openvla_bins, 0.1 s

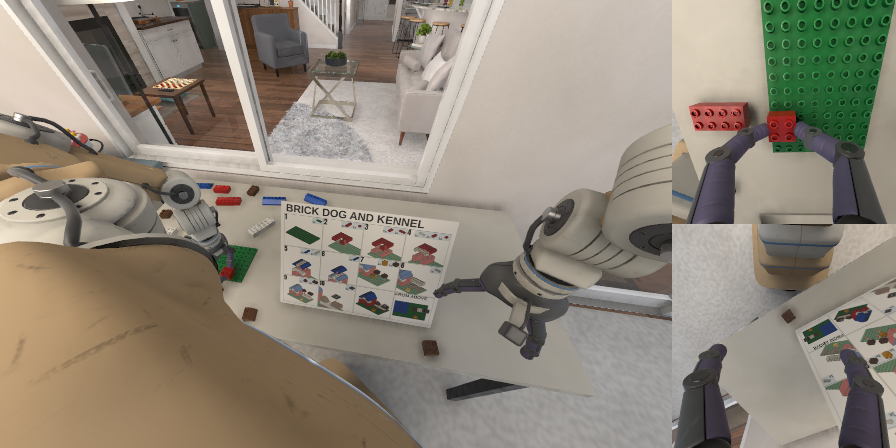R 248 164 385, 0 67 74, -74 -50 45, 126, tips 0 -74 146, 0 74 147. L -334 143 688, -5 68 73, 17 -72 67, 24, tips 0 19 145, 0 -23 146. Base. Head 42 48. Camera 640, 0 -67 -75

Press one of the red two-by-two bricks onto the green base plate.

128 128 128 128 128 128 255 128 128 128 128 128 128 128 129 129 128 128 128 19 128 128 128 128 128 128 128 128 128 128 128
